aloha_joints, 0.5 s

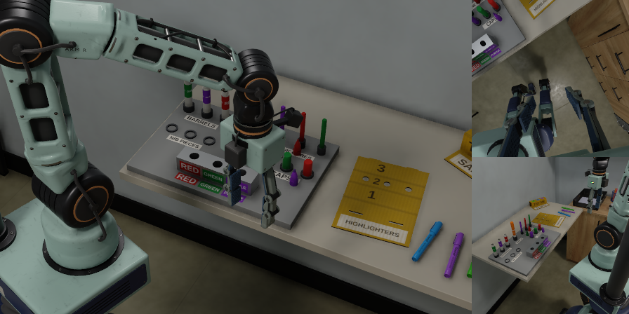R joints 1 -11 -38 126 -8 63 -36, 253 -211 268, 0 -1 -100, 3 -100 1, 69. Torso joints 361. Base. Camera -453 -878 1270, 52 52 -67, 71 -70 0
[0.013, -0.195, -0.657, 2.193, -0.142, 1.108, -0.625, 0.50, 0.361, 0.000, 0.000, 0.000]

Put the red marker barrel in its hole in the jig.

[-0.125, -0.098, -0.457, 2.177, -0.049, 1.051, -0.403, 0.22, 0.361, 0.000, 0.000, 0.000]
